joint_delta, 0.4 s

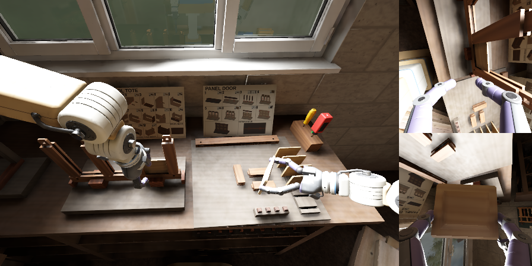R joints 61 71 -107 107 4 14 -33, 393 -237 256, 45 76 -46, -86 51 0, 107, tips 0 -62 147, 0 62 147. L joints 106 18 -114 121 -69 -13 7, 376 164 298, 29 1 -96, 95 -7 29, 34, tips 0 26 146, 0 -25 146. Torso joints 711. Base. Head 0 46. Camera 95 -3 762, 69 0 -72, 0 -100 0

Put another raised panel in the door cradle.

R658328503429302648490485t500510502i500484502 L630529627515494740309501i500500500 B500500500
